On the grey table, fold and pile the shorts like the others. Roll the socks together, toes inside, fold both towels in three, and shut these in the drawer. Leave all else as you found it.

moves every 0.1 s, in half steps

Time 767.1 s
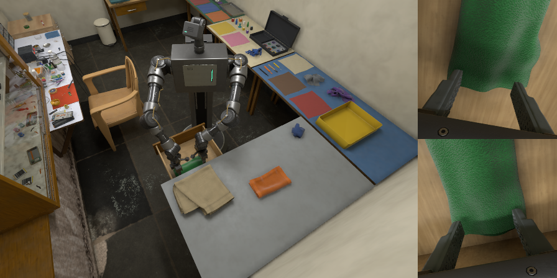C556 R442850411500600500549500413062e410737441 L486850436500600500451500587062e533745451

R499460501 L499462504
R500464503 L500464503
R499468501 L499468501
R497476503 L499476501
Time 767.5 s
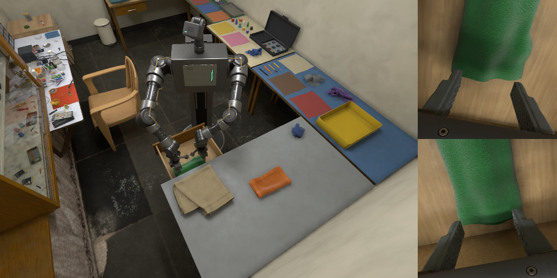C556 R442843412500600500549500413062e407731440 L486843437500600500451500587062e536740449

R499482501 L499484504
L499490501
hold
hold
hold
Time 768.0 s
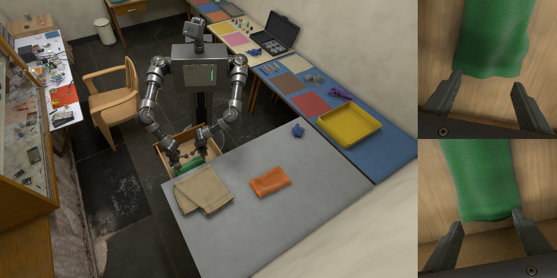C556 R442841412500600500549500413062e406729439 L486841437500600500451500587062e536738449

hold
R501500499496500499460 L501502499496500496460
R503502497490500496460 L501504496491500495460
R505506494483500492460 L503506494484500491460
R505508491480500489500 L505508491480500489460
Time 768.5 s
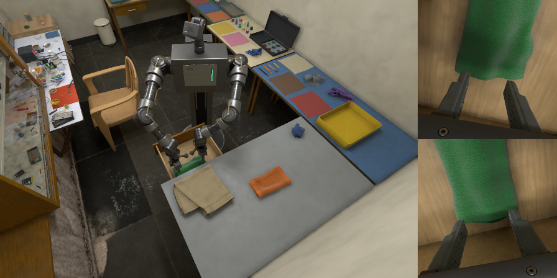C556 R442842411503600494549493413047e403729440 L486842436503600494451506587037e534739449

R507510490478500488460 L505510489478500488463
R507510490478500488468 L505510486477500487500
R508512488477500487500 L505512486477500487500e472518515
R510512487477500487500 L505512489476500488500e478528518
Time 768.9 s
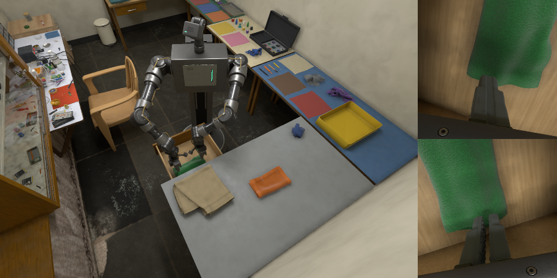C556 R444844409512597479548476415000e396732442 L487844433512597479452524585000e528741451

R510514487477500489500 L507514487476500488500e475528518
R510514487477500489500 L507514484477500487500e471524519
R511516486477500487500 L505514483478500488500e471528522
R512516484477500487500 L506514481478498488500e475534526
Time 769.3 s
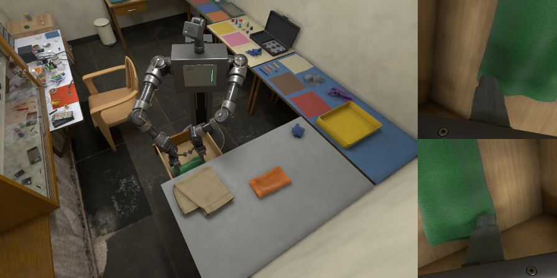C556 R446847406520591464545459420000e390737445 L489847430520591464455541579000e524746455

R511520483476500488500 L506518481477498487500e477540530
R511522486477500489500 L508520483478500488500e477544533
R510528490481500494500 L507526487484500491500e485542530
R507530493487500496500 L504528490490500493500e491536527
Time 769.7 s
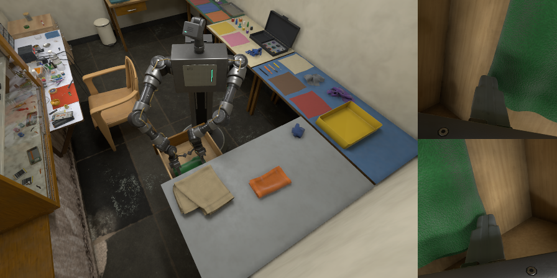C556 R447851403527583452541445427000e389744449 L490851427527583451459556572000e520754460

R506530497 L501528496e496530521
R504524498 L501522499e499522516
R506514500 L500514500
R503506500
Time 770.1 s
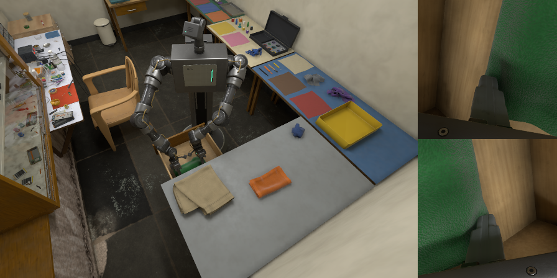C556 R448856402528582450540443429000e390748450 L491856426528582449460558571000e520759464

hold
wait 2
R501504501 L500500500
L500502500
hold
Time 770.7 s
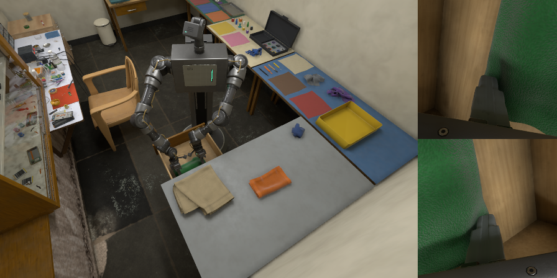C556 R448856402529582450540442429000e391748450 L491856426528582449460558571000e520759464

L500502500
hold
L500502500
L500502500
R501502501
L500502500
hold
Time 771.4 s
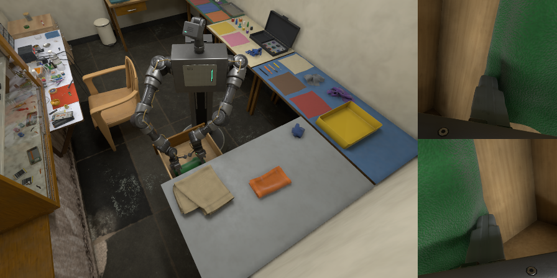C556 R448856402528582450540443429000e391749450 L491857426528582449460558571000e520760464

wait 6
R500502497 L504500501
R498502496 L507502501
R497502492 L510502498
R500502489 L513502495
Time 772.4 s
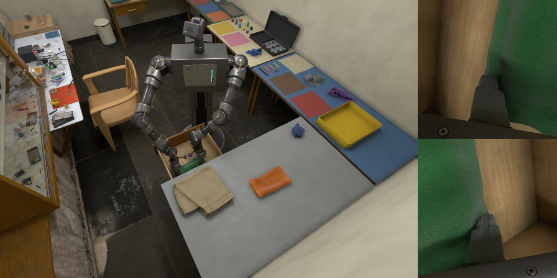C556 R448856402528582450540443429000e391749450 L491857426528582450460558571000e521760464

R504502487 L511500491
R505500489 L510502490
R507500487 L508502488
R505502486 L508502488
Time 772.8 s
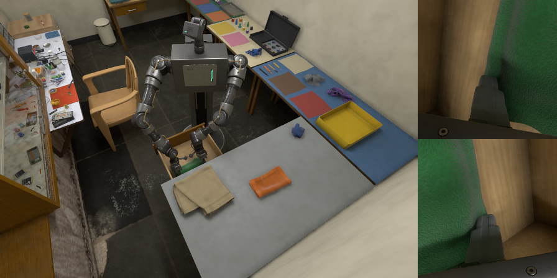C556 R449856400528582450540443429000e393749450 L493857425528582450460557571000e522759463

R505502486 L510502487
R505502489 L510502487
R507502487 L510502487
R507502487 L508502488
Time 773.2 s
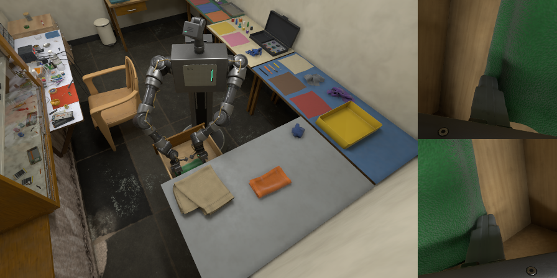C556 R450856397528582450540443429000e395749449 L495857422528582450460557571000e523759462

R504502490 L505502491
hold
hold
hold
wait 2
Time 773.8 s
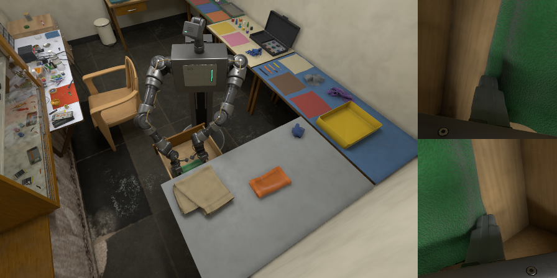C556 R450856396528582450540443429000e396749449 L495857421528582450460558571000e523758462

R500494500500500500540 L500494500500500500540
R497488503500500500540 L497484503500500500540e510498495
R496478507500500500540 L496474507500500500540e517500494
R495474511503500500540 L493468513503500500540
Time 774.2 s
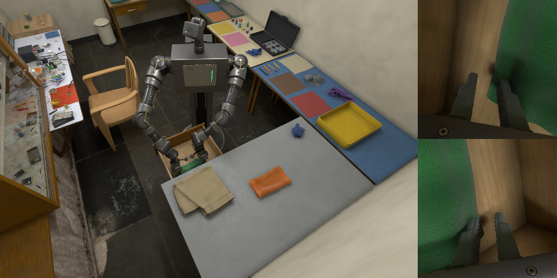C556 R450853397528582450540443429026e394747449 L495854422528582450460557571033e525758461

R493470516507500504540 L492468514507500504540
R489470517513500507533 L488468519513500507500
R488472522517500508500 L487472523517500508500
R487474526520500511500 L487472526519500509500
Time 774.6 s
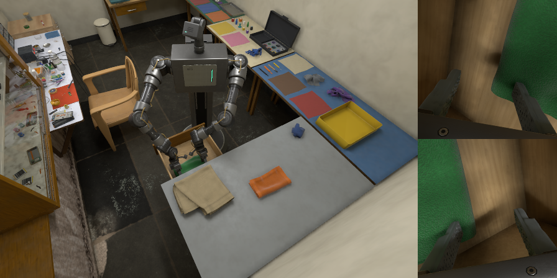C556 R448848401524587458543451424066e391741447 L493848426524587458457549576066e528755458

R485474530520500511500 L485474527520500511500e516478483
R484474532522500512500 L483476530522500512500
R483476530522500512500 L484476532520500511500
R483476530520500511500 L484476532520500511500e514480485
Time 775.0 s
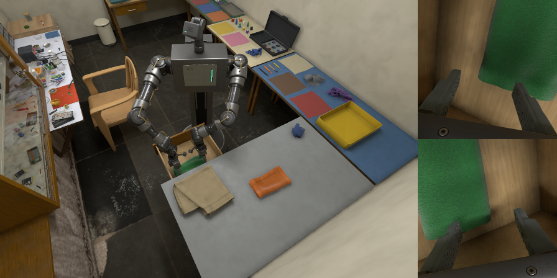C556 R444843407517594470546466418066e391733444 L489842432517594470454534582066e532752455

R483476533520500511500 L483478533520500511500e508472483
R481476535520500511500 L483478533520498511500e505468483
R483478533519500512500 L481478535519500509500e501468484
R483480533516500509500 L481480532517500508500e500470486
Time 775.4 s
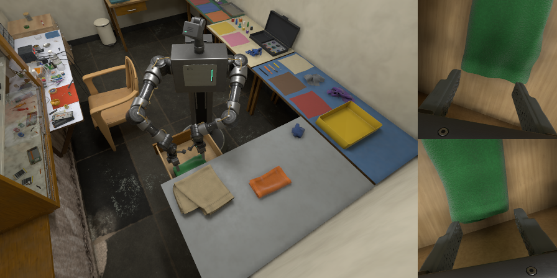C556 R440838413509598483548480414066e392728442 L485838439510598483452520586066e533746452

R487484526513500507500 L485484527513500507500e498478490
R489490520510500504500 L491490519509500505500e498484493
L495494511e498488496
R499498504 Le499496499
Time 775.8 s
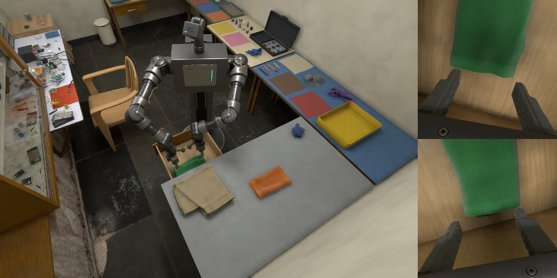C556 R439836417507599488548486414066e391725442 L483836442507599488452514586066e533742450

hold
hold
hold
R500480500501504501500 L500478500504500501500e501476490
R500458500506508503500 L500452500506500503500e505450480
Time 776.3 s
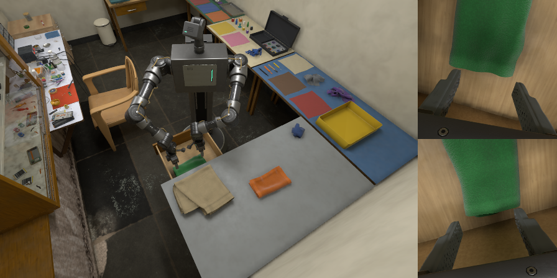C556 R438835417506599489548487413066e391724441 L483835442507599489452513586066e533740450

R501430499509512505500 L500424500509500505500e509414470
R501418501513516507500 L503410503513500507500e510394469
R501414501513518507500 L504404501514498505500e520406475
R500424503513520507500 L506414503514498505500e529430484
